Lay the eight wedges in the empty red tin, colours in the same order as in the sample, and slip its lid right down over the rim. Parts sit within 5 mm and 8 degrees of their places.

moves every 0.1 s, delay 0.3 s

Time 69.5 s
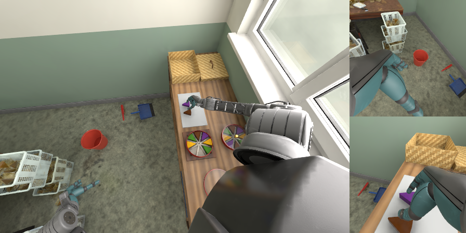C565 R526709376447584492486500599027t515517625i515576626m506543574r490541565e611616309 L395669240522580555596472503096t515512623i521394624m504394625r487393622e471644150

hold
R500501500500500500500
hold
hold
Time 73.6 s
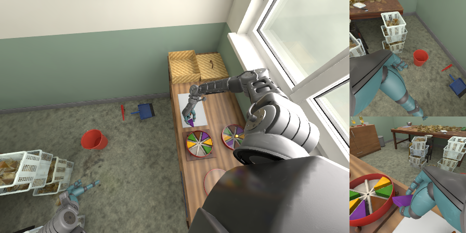C565 R531704331535581454421500439017t515525624i515569625m507544567r490542559e584606338 L395669240522581555596472503096t515512623i521394624m504394625r487393622e471644150

R501500467500467500500
R501499467500467500500
R502499467500467499500
R501500467500466499500
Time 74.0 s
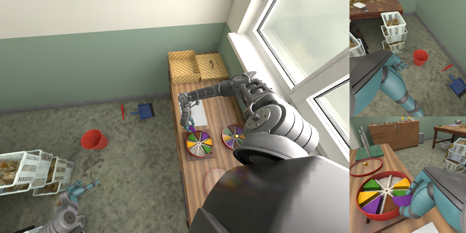C565 R531704320552581473453500412017t515525624i515569625m507544567r490542559e579609338 L395669240522581555596472503096t515512623i521394624m504394625r487393622e471644150

R502500467500466500500
R503500467500467500500
R504500467500467499500
R504500467500466499500
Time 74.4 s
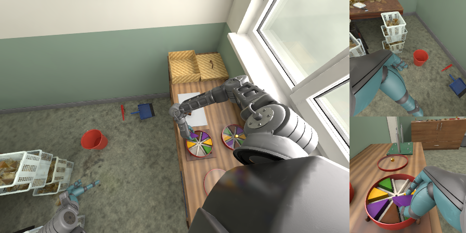C565 R532704307559581500499500400017t515525624i515569625m507544567r490542559e572614337 L395669240522581555596472503096t515512623i521394624m504394625r487393622e471644150

R503500468500466500500
R504500470500468500500
R504500477500472499500
R502500485500478499500
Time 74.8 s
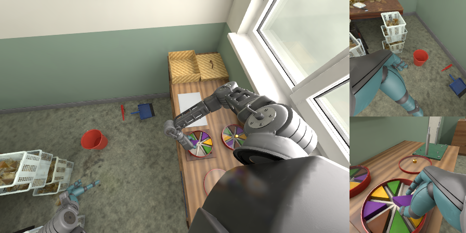C565 R534704295552581527545500411017t515525624i515569625m507544567r490542559e563621333 L395669240522581555596472503096t515512623i521394624m504394625r487393622e471644150

R501500493500487500500
hold
hold
hold
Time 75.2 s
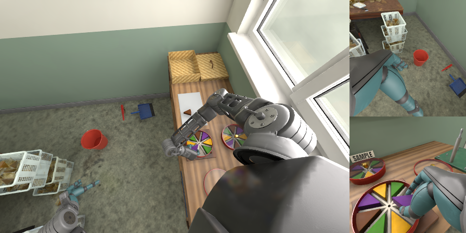C565 R535704286536581546578500438017t515525624i515569625m507544567r490542559e555627327 L395669240522581555596472503096t515512623i521394624m504394625r487393622e471644150

R501507499
R502514498
R502518498
R501517499
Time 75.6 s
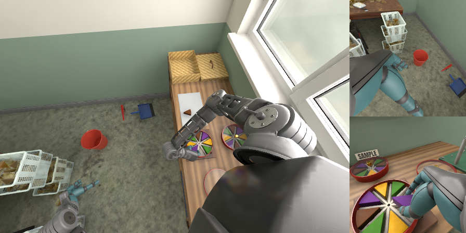C565 R535704286535581546579500439017t515525624i515569625m507544567r490542559e555627327 L395669240522580555596472503096t515512623i521394624m504394625r487393622e471644150

R500514500t501506499i500495499
R500512500
R500509500
R500506501t501504499i501496499
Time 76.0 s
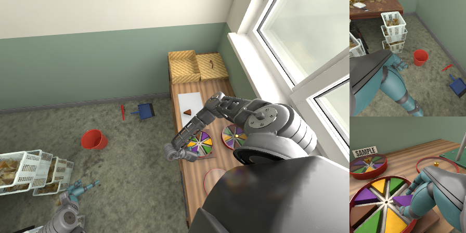C565 R535711285536581546579500439017t515525624i515569625m507544567r490542559e554629325 L395669240522581555596472503096t515512623i521394624m504394625r487393622e471644150

Rt500501500i500499500
R500501500t500499500i500501500
Rt500498500i500502500
hold
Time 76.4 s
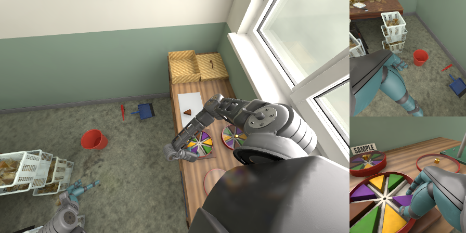C565 R535715285536581546579500439017t515525624i515569625m507544567r490542559e553630323 L395669240522580555596472503096t515512623i521394624m504394625r487393622e471644150

hold
hold
Rt500499500m500500502r500500501
Rm500499504r500499504
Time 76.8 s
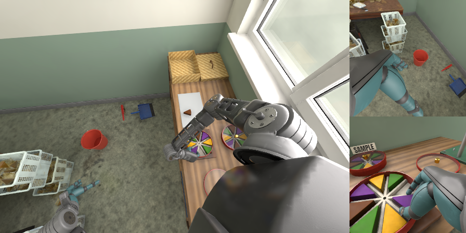C565 R535715285536581546579500439020t515522624i515571625m507544567r490542559e553630323 L395669240522580555596472503096t515512623i521394624m504394625r487393622e471644150

Rm500499505r500499505
Ri500501500m500500505r500499504
R500499500m500500502r500500503
R500493500m500500502
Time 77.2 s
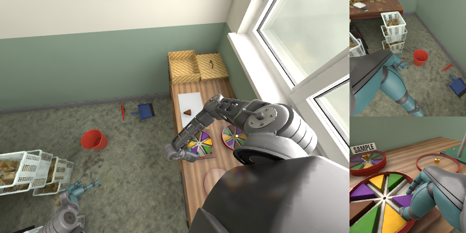C565 R535715285535581546579500439021t515522624i515571625m507544569r490541561e553630323 L395669240522580555596472503096t515512623i521394624m504394625r487393622e471644150

R500486501t500496500i500504500
R499481508500503500500
R498479517499508501500
R496484533498512502500
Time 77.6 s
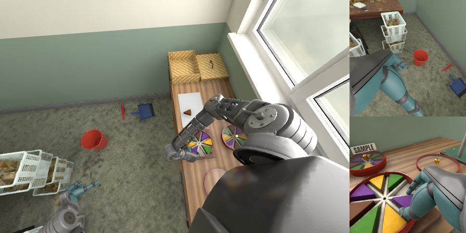C565 R535713285535581546579500439021t515521624i515573625m507543573r490541566e554629324 L395669240522580555596472503096t515512623i521394624m504394625r487393622e471644150

R496492547497514503500
R495498556497515503500
R494499559497516503500
R494499560498516503500
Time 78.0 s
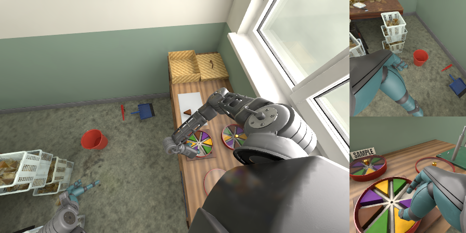C565 R535706292538583542573500432027t515518624i515576625m507543574r490541566e558624330 L395669240522580555596472503096t515512623i521394624m504394625r487393622e471644150

R494499560498516503500
R495499560498516503500
R494500559498515504500
R495501559499515504500
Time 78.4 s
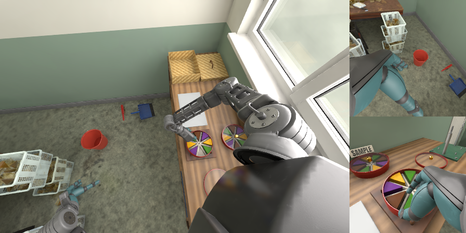C565 R532706315543586529556500417027t515518624i515576625m507543574r490541566e564615337 L395669240522580555596472503096t515512623i521394624m504394625r487393622e471644150

R495503559499515504500
R495508558499516504500
R495512553500515504500
R497512540500513503500
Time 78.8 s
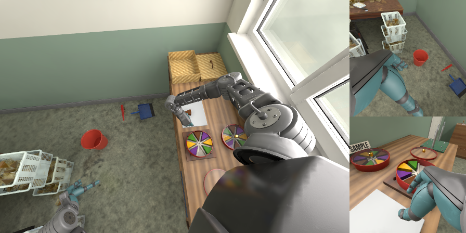C565 R530706342544588516534500406027t515518624i515576625m507543574r490541566e562611340 L395669240522580555596472503096t515512623i521394624m504394625r487393622e471644150

R498510526500510503500
R499506512
R500502504501502501500
R500501500501500500500
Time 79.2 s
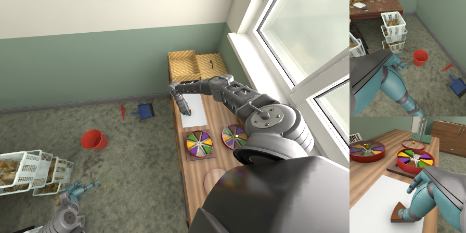C565 R528710360542591506516500401027t515518624i515576625m507543574r490541566e553614338 L395669240522581555596472503096t515512623i521394624m504394625r487393622e471644150

hold
hold
R499508499
R499516498
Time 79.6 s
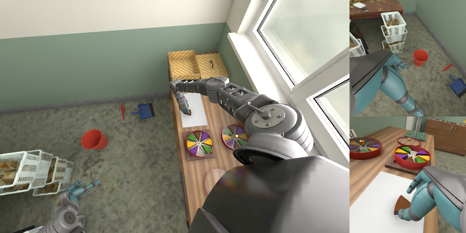C565 R527712363541591504510500401027t515518624i515576625m507543574r490541566e550615337 L395669240522580555596472503096t515512623i521394624m504394625r487393622e471644150

R498518497
R499513499t500506500i500496500
R500508501500500500500
Rt500505500i500496500
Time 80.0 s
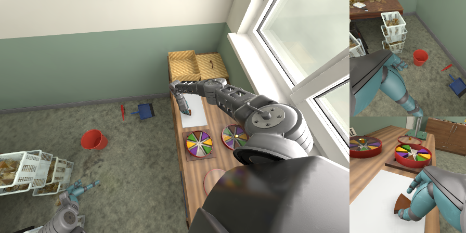C565 R527716362541591504511500401027t515518624i515576625m507543574r490541566e544617334 L395669240522581555596472503096t515512623i521394624m504394625r487393622e471644150

R500502499t500504500i500496500
Rt500503500i500496500
R501500500t500504500i500496500
Rt500502500i500498500
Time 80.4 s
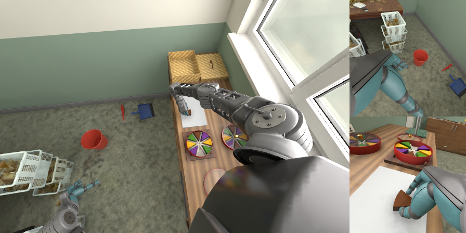C565 R527719362541591504510500401020t515523624i515573625m507543574r490541566e540619332 L395669240522581555596472503096t515512623i521394624m504394625r487393622e471644150

R500499500t500504499i500496499m500500498r500500497
R500492500t500505499i501494499m500500497
R500484499500501500500t500506499m500500497r500500497
R503474494500508500500m500500497r500500497
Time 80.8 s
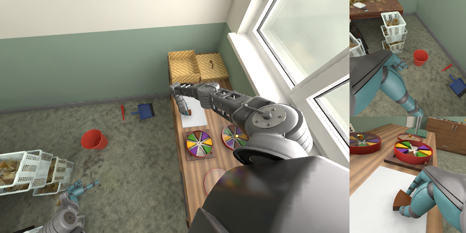C565 R527719362541591504511500401017t515525625i515570625m507543573r490541565e541619332 L395669240522580555596472503096t515512623i521394624m504394625r487393622e471644150

R504468485500515501500m500500497
R508472472500521501500i500494499m500500497r500501498
R511480461499524500500m500501498r499501498
R512490453499526500500m500501498
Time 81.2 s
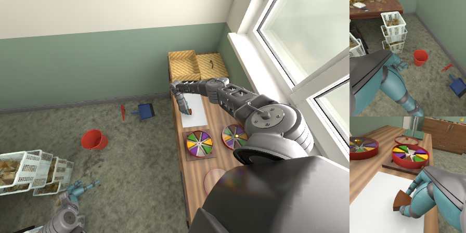C565 R527712360541591502504500400016t515526624i515570625m507543570r490541561e550615336 L395669240522580555596472503096t515512623i521394624m504394625r487393622e471644150

R512496451499527501500
R513500450499527501500
R514501450499527501500
R513501450499527501500
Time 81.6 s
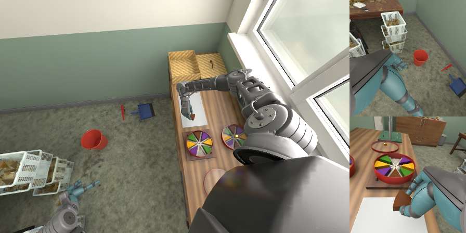C565 R532704343539591489472501404016t515526624i515569625m507544567r490542559e574607341 L395669240522580555596472503096t515512623i521394624m504394625r487393622e471644150

R513501451499527501500
R513501451500527500500
R514501451500527500500
R514501450499527501500
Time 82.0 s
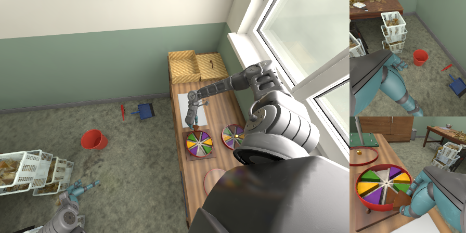C565 R537704322532591475439500421016t515526624i515569625m507544566r489542559e589597341 L395669240522580555596472503096t515512623i521394624m504394625r487393622e471644150

R514501451499526501500
R512501459500522501500
R509501468500518501500
R507501473500516501500
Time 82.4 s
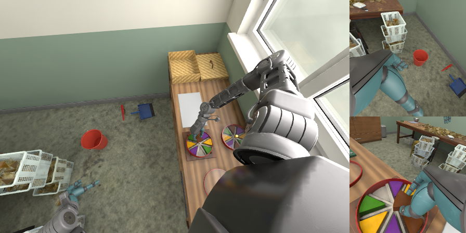C565 R543704299519591463412500453016t515526624i515569625m507544566r489542559e598585340 L395669240522580555596472503096t515512623i521394624m504394625r487393622e471644150

R507501476500515500500
R506501481500514500500e513504490
R505500487500512500500
R503500494500507500500
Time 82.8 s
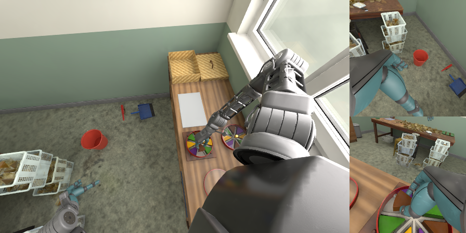C565 R546704287510591460403500476016t515526624i515569625m507544566r489542559e602584338 L395669240522580555596472503096t515512623i521394624m504394625r487393622e471644150

hold
hold
hold
R499508499
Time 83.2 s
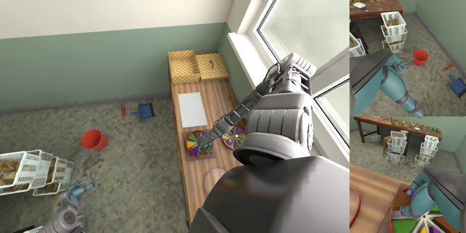C565 R547704283506591460401500487016t515526624i515569625m507544566r489542559e606585335 L395669240522580555596472503096t515512623i521394624m504394625r487393622e471644150

R497515498
R497519497
R499517499
R500515500
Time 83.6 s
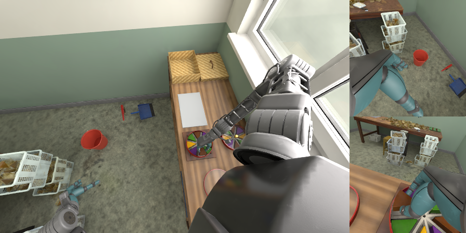C565 R547707283505591460401500487016t515526624i515569625m507544566r489542559e606588334 L395669240522580555596472503096t515512623i521394624m504394625r487393622e471644150

R500511500
R500508500
R500506501t501504499i501496499
R500504501t500501500i500499500
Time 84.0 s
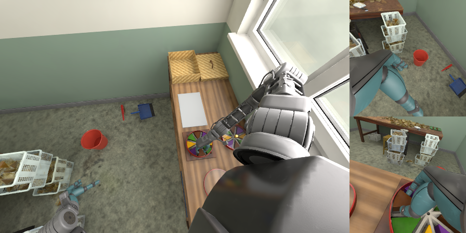C565 R546713283505591459401500487016t515526624i515569625m507544566r489542559e606594332 L395669240522581555596472503096t515512623i521394624m504394625r487393622e471644150

R500502500t500499500i500501500
Rt499497500i499503500
Ri500503500
hold
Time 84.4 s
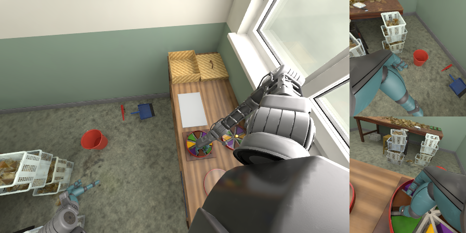C565 R546715283505591459401500486017t516525625i515570625m507544566r489542559e605595332 L395669240522580555596472503096t515512623i521394624m504394625r487393622e471644150

hold
hold
R501494500
R501485499
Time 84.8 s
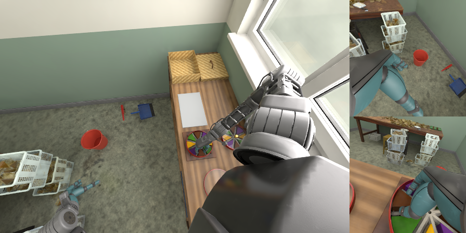C565 R546715283505591459401500486019t515524624i515572625m507544566r489542559e605595332 L395669240522580555596472503096t515512623i521394624m504394625r487393622e471644150

R504476493497501499500t500499500i500499500m500500502r500499502
R508474486494502499500i500499500m500499505r500499504
R515480475492503499500m500500506r500499505
R520489466491503499500m500500505r501499504
R523497461490503499500
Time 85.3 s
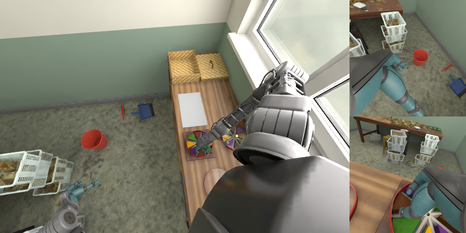C565 R547708281506590457401500487021t515522624i515572625m507544567r489541560e606588334 L395669240522580555596472503096t515512623i521394624m504394625r487393622e471644150

R523500459489503500500r500500502
R525501459490503500500m499500501
R525502458490503499500
R524507459490503499500
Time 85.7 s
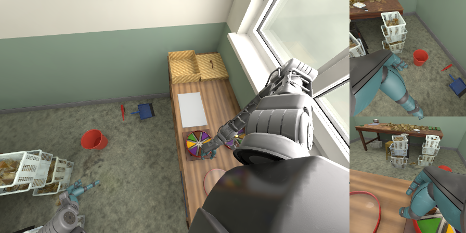C565 R555703267505584446400500492021t515522624i515572625m507544573r490540565e611589330 L395669240522580555596472503096t515512623i521394624m504394625r487393622e471644150

R523513459490503499500
R523519460490504500500
R521522463490503500500
R516519472491502500500
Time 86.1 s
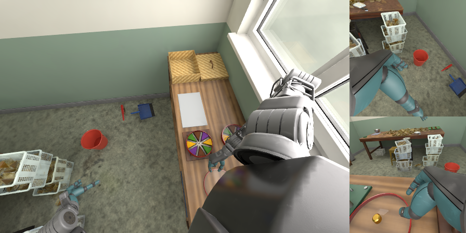C565 R564704252503576436400500496020t515522624i515572625m506544574r490540566e614594324 L395669240522580555596472503096t515512623i521394624m504394625r487393622e471644150

R510514483493502500500
R505508493
R502503497
hold
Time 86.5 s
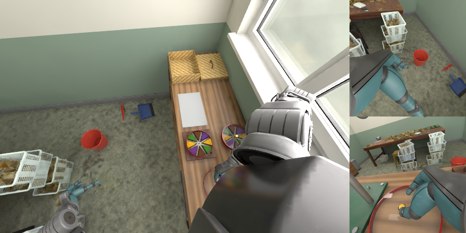C565 R572712237500567426400500500021t515522624i515572625m506544574r490540566e616605314 L395669240522581555596472503096t515512623i521394624m504394625r487393622e471644150

hold
R498508498
R496515495t500501500i500499500
R496516495499500500500t500505499i500496499r500500499
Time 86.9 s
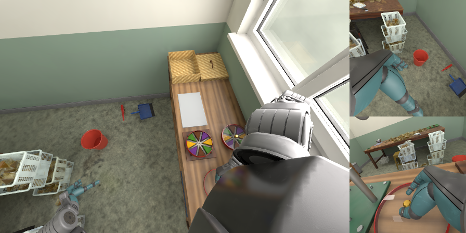C565 R573714235499565424400500502021t515522624i515572625m506544574r490540566e616607312 L395669240522580555596472503096t515512623i521394624m504394625r487393622e471644150

R498511498t500505500i500496500r501500500
R501506501t500504500i500496500
R500503501t500503500
Rt500504500i500496500
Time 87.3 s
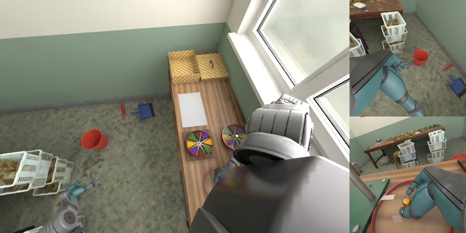C565 R572718233499564423400500502019t515523624i515570625m506544574r490540566e615612310 L395669240522581555596472503096t515512623i521394624m504394625r487393622e471644150

Ri500496500r499500500
Rt500504500i500496500
Rt500504500i500496500
Rt500501499i500498499
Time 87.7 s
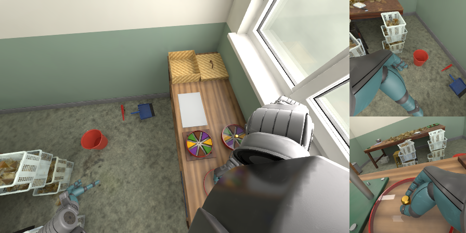C565 R572720233499564423400500502012t515528624i515567625m506544574r491540566e614613309 L395669240522580555596472503096t515512623i521394624m504394625r487393622e471644150

Rt501506498i501493498m500500499r500500498
Rt501512496i502488496m500500497r500500497
Rt501514496i502487496
Rm500500497r500500497
R500499500m500500497r500500497
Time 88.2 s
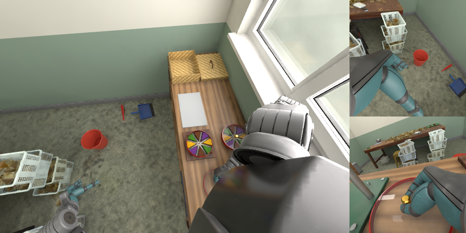C565 R572720234499564423400500502008t515530624i516564625m506544574r490540565e614613309 L395669240522580555596472503096t515512623i521394624m504394625r487393622e471644150

R500493500m500500497
R500484502500501500500m500500497r500501497
R497473510500506500500
R494465520500513500500m500500497r500501497
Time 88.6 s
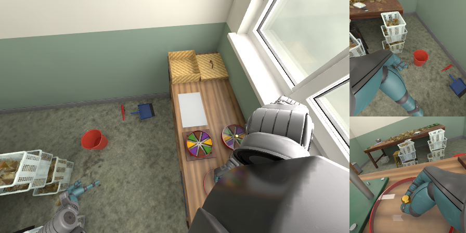C565 R572720233499564423400500502007t515531624i516563625m506544570r490540561e614613309 L395669240522580555596472503096t515512623i521394624m504394625r487393622e471644150

R490466531500517500500
R487472539500519500500m500500497r500501498
R483483545500520501500e501480513
R483493546500520501500e493490516
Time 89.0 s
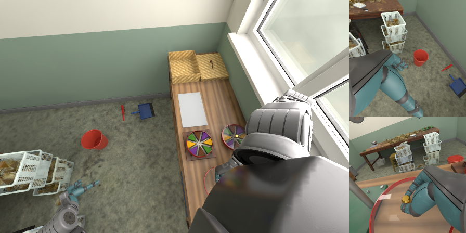C565 R571710238492564424401501510007t515531624i516563625m506544566r490541558e618604313 L395669240522580555596472503096t515512623i521394624m504394625r487393622e471644150

R482499547500520501500t502513496m500501499r500501499e491496514
R482500546500520500500e493496511
R483500545500520500500e494497509
R484500545500520500500e496497506
